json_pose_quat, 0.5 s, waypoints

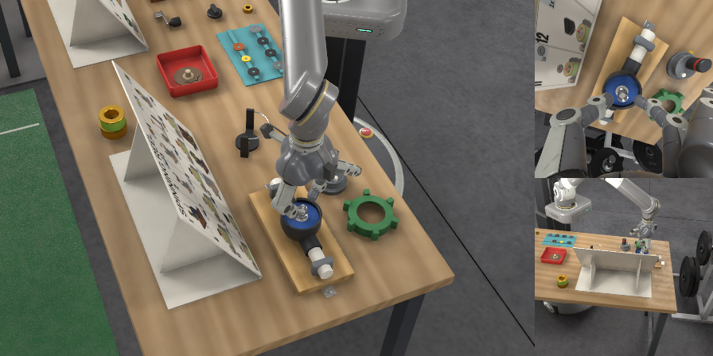R 691 5 117, -4 3 -100, -81 59 5, 34, tips 0 -30 176, 30 124 158, 0 28 178, -30 122 160. Camera 1629 29 1272, -65 -7 -76, -14 99 3
{"arm": {"position": [0.691, 0.005, 0.117], "rotation": [0.011, 0.455, -0.890, -0.023], "gripper": 0.034, "thumb": [0.000, -0.030, 0.176], "index": [0.030, 0.124, 0.158], "middle": [0.000, 0.028, 0.178], "ring": [-0.030, 0.122, 0.160]}}

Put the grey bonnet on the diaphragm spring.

{"arm": {"position": [0.605, 0.028, 0.132], "rotation": [0.013, 0.451, -0.892, -0.023], "gripper": 0.035, "index": [0.030, 0.125, 0.157], "ring": [-0.030, 0.125, 0.156]}}
